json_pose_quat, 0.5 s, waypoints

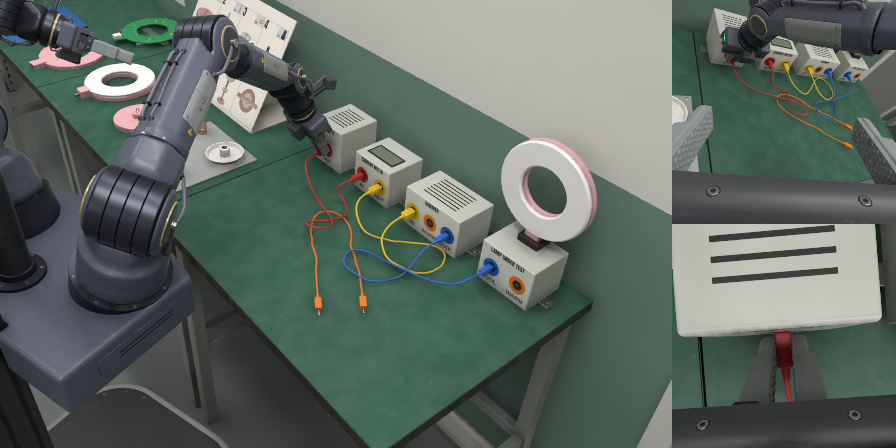R 702 -83 56, 40 -14 -91, -29 -96 1, 12. L 373 144 344, 58 -70 -41, -57 -71 40, 110. Base. Camera -419 -875 934, 65 43 -63, 57 -82 2
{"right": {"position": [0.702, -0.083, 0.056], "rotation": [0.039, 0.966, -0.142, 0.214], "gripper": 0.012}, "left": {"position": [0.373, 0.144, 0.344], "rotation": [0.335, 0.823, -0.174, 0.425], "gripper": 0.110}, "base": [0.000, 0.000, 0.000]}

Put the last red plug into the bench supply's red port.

{"right": {"position": [0.701, -0.083, 0.056], "gripper": 0.025}, "left": {"position": [0.372, 0.144, 0.344], "rotation": [0.334, 0.823, -0.174, 0.425]}}
